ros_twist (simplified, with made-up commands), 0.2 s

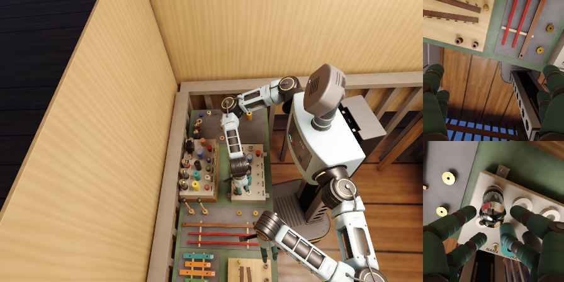R 364 7 950, 0 0 -100, 14 -99 0, 38, tips 19 -27 130, 19 27 130, -19 16 128, -19 -16 128. L 340 301 1119, 0 0 -100, 0 -100 0, 112, tips 19 66 131, 19 -66 131, -19 -66 131, -19 66 131. Base. Camera 447 482 2176, 0 -53 -85, -97 19 -12

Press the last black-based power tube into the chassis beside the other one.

right_twist: {linear: {x: 0.002, y: -0.008, z: 0.107}, angular: {x: 0.00, y: 0.00, z: 0.00}}
right_gripper: {position: 0.040}
right_thumb: {thumb_x: 0.000, thumb_y: 0.011, thumb_z: -0.001}
right_index: {index_x: 0.000, index_y: -0.001, index_z: 0.005}
right_middle: {middle_x: 0.000, middle_y: 0.019, middle_z: 0.006}
right_ring: {ring_x: 0.000, ring_y: -0.020, ring_z: 0.006}
left_twist: {linear: {x: -0.002, y: 0.000, z: 0.001}, angular: {x: 0.00, y: 0.00, z: 0.00}}
left_gripper: {position: 0.112}
left_thumb: {thumb_x: 0.000, thumb_y: 0.000, thumb_z: 0.000}
left_index: {index_x: 0.000, index_y: 0.000, index_z: 0.000}
left_middle: {middle_x: 0.000, middle_y: 0.000, middle_z: 0.000}
left_ring: {ring_x: 0.000, ring_y: 0.000, ring_z: 0.000}
cmd_vel: {linear: {x: 0.000, y: 0.000}, angular: {z: 0.00}}
